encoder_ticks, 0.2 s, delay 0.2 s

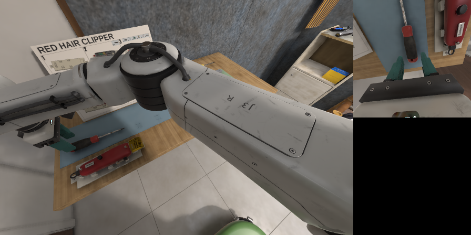R joints -11 87 -95 70 89 -84 -10, 839 415 910, 0 0 -100, -100 -2 0, 46. Torso joints 391. Base. Head -28 54. Camera 506 161 1302, 51 -27 -81, -47 -88 0
1922,3039,963,2840,3062,1092,1934,46,391,0,0,2048,1730,2667

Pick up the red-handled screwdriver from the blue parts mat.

1916,3023,941,2824,3057,1118,1926,46,392,0,0,2048,1730,2667
